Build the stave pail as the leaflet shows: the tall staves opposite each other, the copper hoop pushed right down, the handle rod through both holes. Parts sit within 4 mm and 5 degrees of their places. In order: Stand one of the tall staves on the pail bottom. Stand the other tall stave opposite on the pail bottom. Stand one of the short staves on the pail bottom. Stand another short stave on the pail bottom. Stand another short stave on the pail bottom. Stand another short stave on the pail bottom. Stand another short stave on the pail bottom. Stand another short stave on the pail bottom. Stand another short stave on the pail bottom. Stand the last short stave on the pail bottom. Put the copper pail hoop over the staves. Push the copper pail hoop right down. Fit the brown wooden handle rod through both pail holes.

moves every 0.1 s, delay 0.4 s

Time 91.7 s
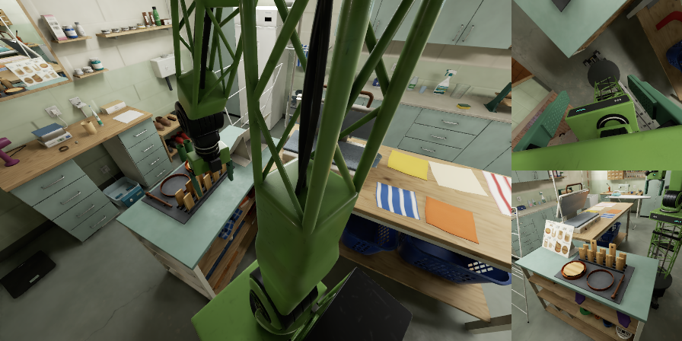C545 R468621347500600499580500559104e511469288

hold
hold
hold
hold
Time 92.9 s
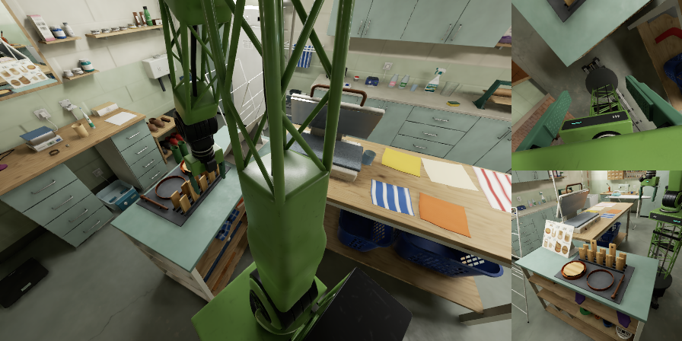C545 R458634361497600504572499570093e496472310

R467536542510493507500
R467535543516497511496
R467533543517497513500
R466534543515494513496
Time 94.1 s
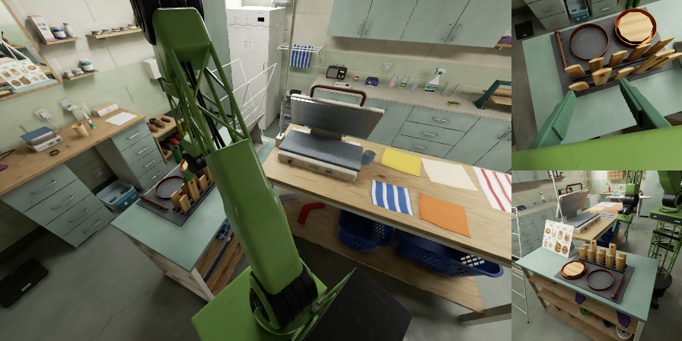C545 R415680416450578537550491586075e454516380

hold
R500499499
hold
hold
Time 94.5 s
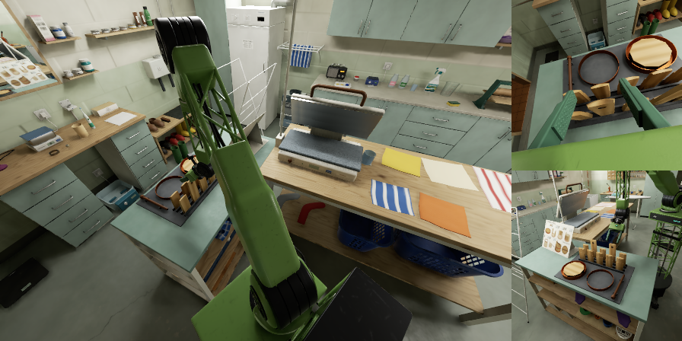C545 R405688425429561535544500590074e453533398

hold
hold
hold
hold
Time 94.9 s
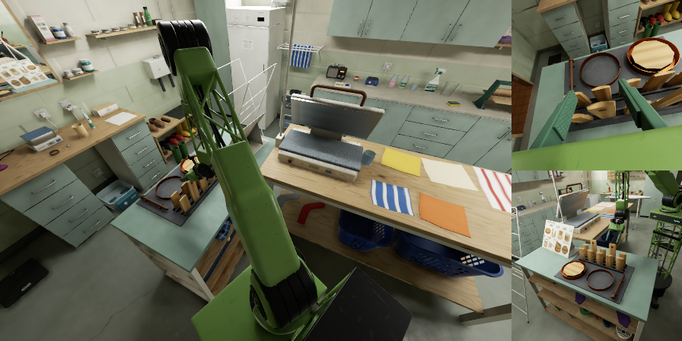C545 R405688425429561535544500590072e453534399

hold
hold
hold
R500500499
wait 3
R500514500
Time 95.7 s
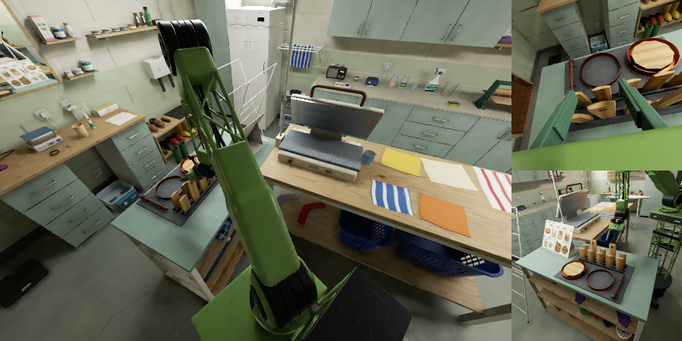C545 R405688425429561535544500590072e453534398

R499528500
R499533502
R500527500
R501517499
R500509500500500500477
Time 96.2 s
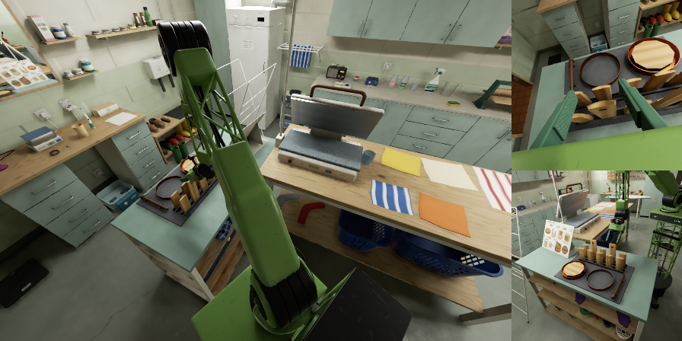C545 R405692425429561535544500590072e450540403

hold
hold
hold
hold
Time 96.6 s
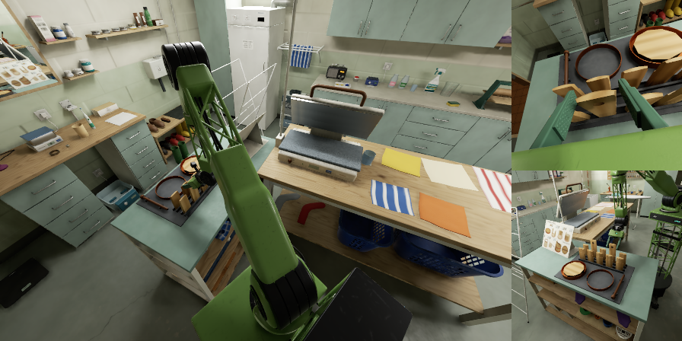C545 R405702425429561535544500590072e448548408

hold
hold
hold
R500497500
R500484500
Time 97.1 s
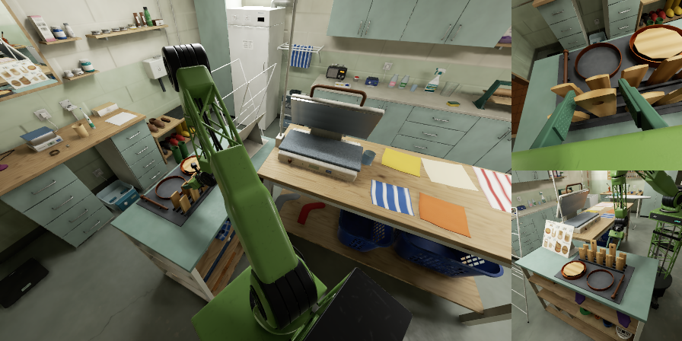C545 R405702425429561535544500590064e448548408

R500467500500501500500
R502452501500508500490
R502444505500516500500
R501441511501521500500
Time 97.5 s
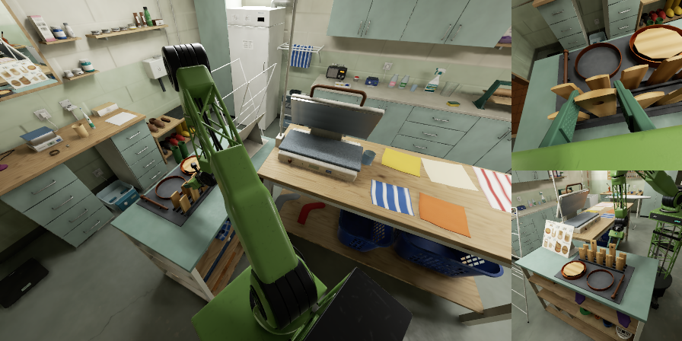C545 R405701425429561535544500590056e449545406

R501444521501524500500
R499457538500525500500
R497472553500526500500
R495486562500524500500
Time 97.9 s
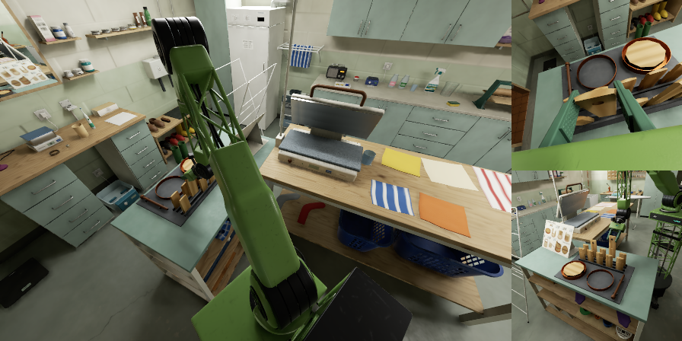C545 R406679427435561546558500581056e452523387

R494495563501522500500
R495500563501521500500
R495501561500520500500
R495501557500519500500
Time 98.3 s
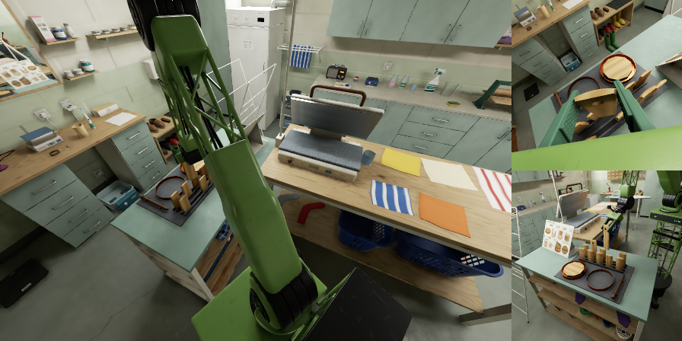C545 R405663445456561567584500555056e451514376

R496501552501517500500
R496505550501517500500
R496511550500518500500
R496518549500518499500
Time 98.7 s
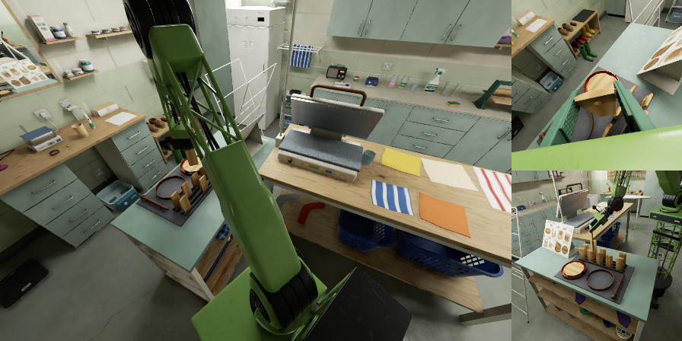C545 R403662473479561577596500527056e446522382

R497527548501519499500
R497536547501520500500
R497542544501520500500
R498542540500519500500
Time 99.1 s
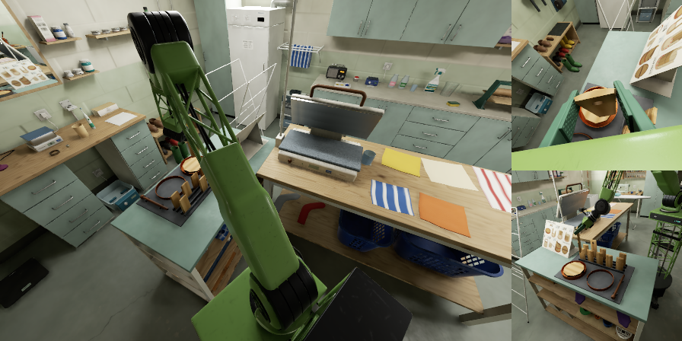C545 R402665495500561579600500500056e440535391

R498537533500516500500
R499530526501513499500
R499517515501508499500
R499506505
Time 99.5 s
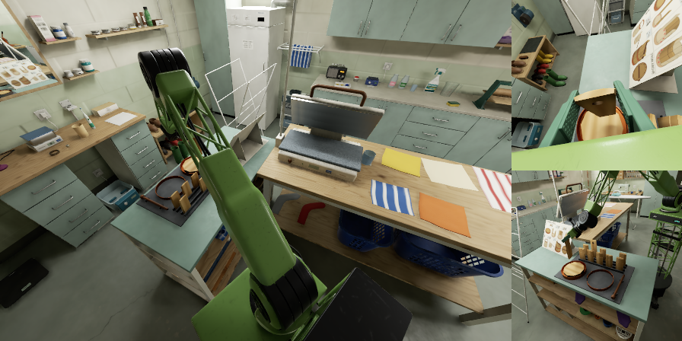C545 R401681515523561576596500471056e430560405

hold
hold
hold
hold
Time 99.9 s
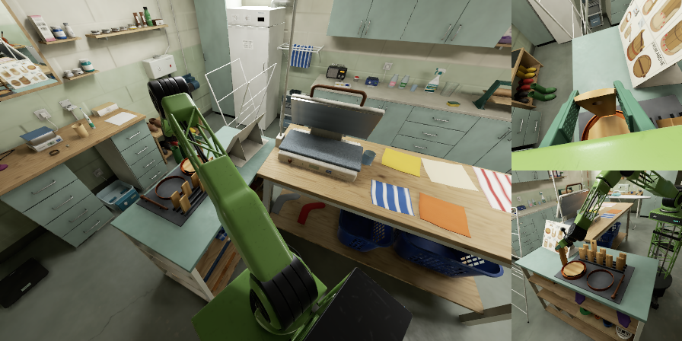C545 R401691524536560571589500455056e427574410

R500505500
R500510501499500501500
R500515501
R500517500
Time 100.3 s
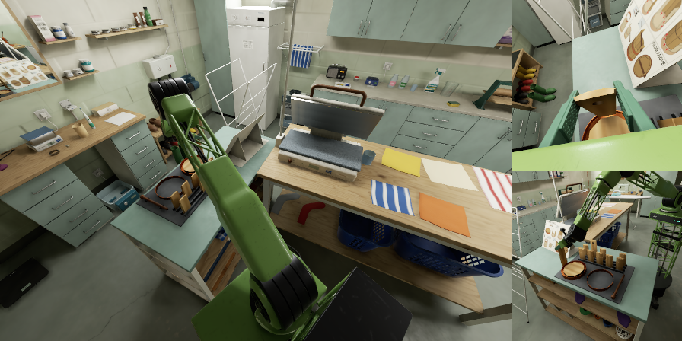C545 R400691524536560572590500456056e426574410

R500518500
R500516500
R500509500
hold
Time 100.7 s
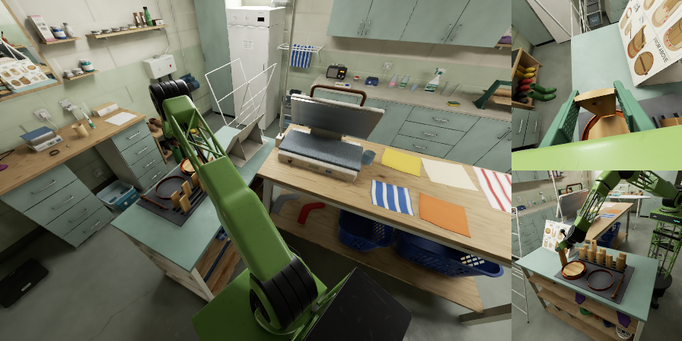C545 R400696525535561571590500455056e426578412

hold
R500501500500500500514
hold
hold
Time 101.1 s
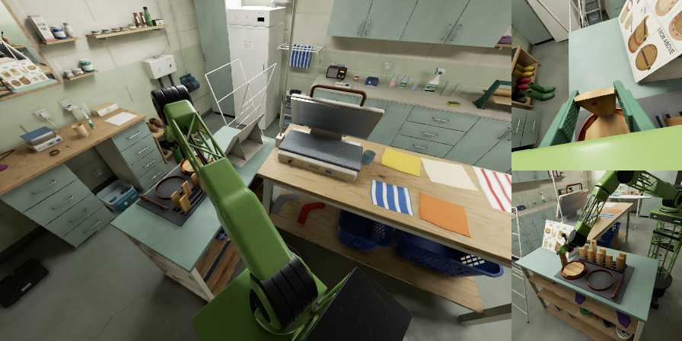C545 R401702525535561571590500456056e425581413

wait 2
R500500500
R500497500
R500487500
R500477500
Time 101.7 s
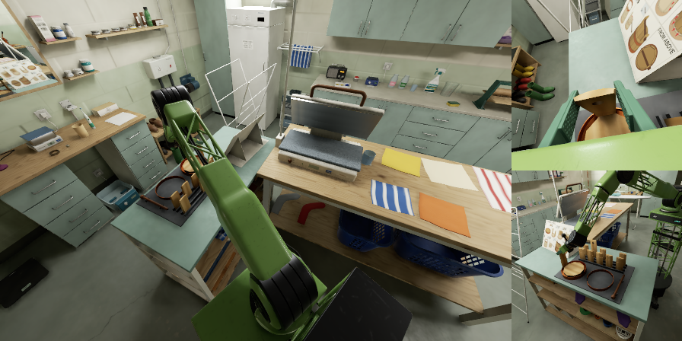C545 R400702525535561571590500456067e425581413

R500471499
R502473496500500500492
R513483476
R524492455501500500484
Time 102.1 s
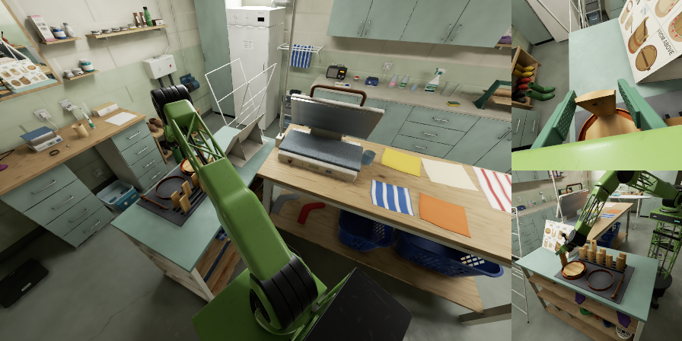C545 R401698524535561571590500456070e426577411

R530496444
R531499443500500499490
R532501443
R532501442500501499491
